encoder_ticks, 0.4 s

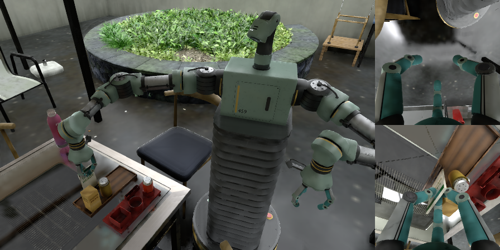R joints 85 75 -99 67 121 -92 -56, 433 -630 878, 0 0 -100, 26 97 0, 1, tips 0 -11 146, 6 5 146, -5 5 145. L joints 72 53 -67 134 134 -129 135, 360 231 955, 0 0 -100, -98 -18 0, 70, tips 0 44 147, 37 -21 146, -37 -21 147. Torso joints 369. Base. Camera 1021 24 1660, -78 -26 -57, -32 95 -1
3016,2897,923,2810,3428,1004,1413,1,0,-11,146,6,5,146,-5,5,145,2869,2655,1282,3575,3577,579,3586,70,0,44,147,37,-21,146,-37,-21,147,369,0,0,2048

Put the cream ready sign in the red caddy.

3144,2946,953,2975,3487,800,1624,4,0,6,137,-9,-8,134,8,-8,134,2869,2655,1282,3575,3577,579,3585,70,0,44,147,37,-21,147,-37,-21,147,369,0,0,2048
